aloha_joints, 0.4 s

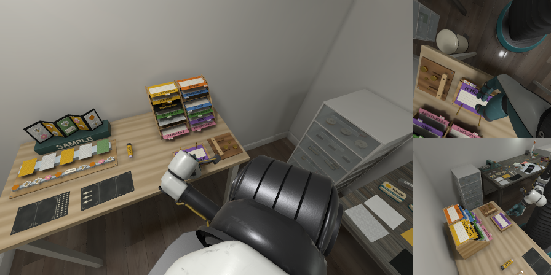R joints -12 8 120 -19 -93 -135, 325 -391 90, 58 -70 -41, -36 22 -91, 11, tips 15 34 124, 24 59 125, 7 61 125, -10 41 59, -22 41 53. Torso joints 459. Base. Head -55 48. Camera 34 -67 710, 39 -55 -74, -82 -58 0
[-0.218, 0.136, 2.096, -0.323, -1.623, -2.363, 0.11, 0.015, 0.034, 0.124, 0.024, 0.059, 0.125, 0.007, 0.061, 0.125, -0.010, 0.041, 0.059, -0.022, 0.041, 0.053, 0.459, 0.000, 0.000, 0.000, -0.956, 0.836]

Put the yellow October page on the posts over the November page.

[-0.035, 0.399, 2.069, 0.041, -1.709, -2.306, 0.13, 0.015, 0.033, 0.124, 0.024, 0.060, 0.125, 0.007, 0.061, 0.125, -0.010, 0.040, 0.064, -0.022, 0.040, 0.058, 0.459, 0.000, 0.000, 0.000, -0.955, 0.836]
